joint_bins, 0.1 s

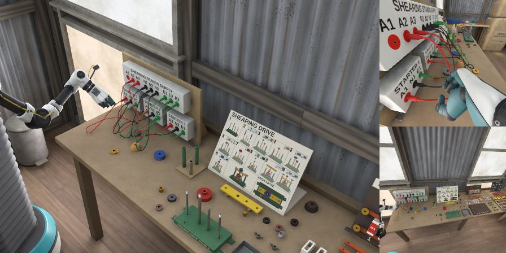R joints 23 24 78 -28 -94 126, 481 -554 109, 45 -35 -82, -59 -81 2, 8, tips 18 31 106, 18 63 108, 6 44 74, -10 40 66, -22 39 59. Torso joints 397. Base. Camera -1132 -1449 1271, 77 22 -59, 28 -96 0

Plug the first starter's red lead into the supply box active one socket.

123 133 133 139 122 141 21 128 128 128 128 128 128 128 128 128 128 128 128 128 128 128 128 128 128 128
